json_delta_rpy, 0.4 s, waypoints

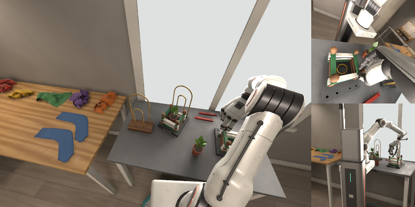R 491 -277 144, -1 1 -100, -62 78 1, 13, tips 25 52 176, 34 82 178, 8 92 178, -14 61 79, -31 59 72. Base. Camera 22 158 792, 71 3 -70, 4 -100 0

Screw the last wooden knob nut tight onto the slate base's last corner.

{"arm": {"position": {"x": 3.0, "y": 1.2, "z": 0.3}, "rotation": {"roll": -0.2, "pitch": 0.2, "yaw": 2.7}, "grip": 0.18, "thumb": {"thumb_x": -0.7, "thumb_y": -8.5, "thumb_z": 0.1}, "index": {"index_x": -0.8, "index_y": 7.9, "index_z": 0.4}, "middle": {"middle_x": 0.3, "middle_y": 6.0, "middle_z": 0.1}, "ring": {"ring_x": 0.0, "ring_y": -1.0, "ring_z": 2.0}, "little": {"little_x": 0.0, "little_y": -1.0, "little_z": 2.0}}, "base": {"forward": 0.1, "left": 0.0, "turn_left": 0.0}}
